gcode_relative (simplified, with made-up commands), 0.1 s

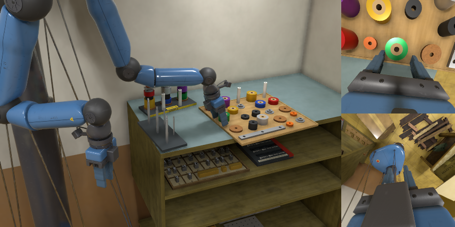R 240 -239 124, 0 0 -100, -15 -99 0, 30. L 527 393 24, 26 19 -95, 58 -81 0, 70. Base. Camera 623 -1094 808, -19 87 -46, 98 20 -1

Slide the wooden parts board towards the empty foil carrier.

T2 G91 G1 X-12.6 Y-9.2 Z-0.2 A-1.1 B0.9 C0.3 S69.9
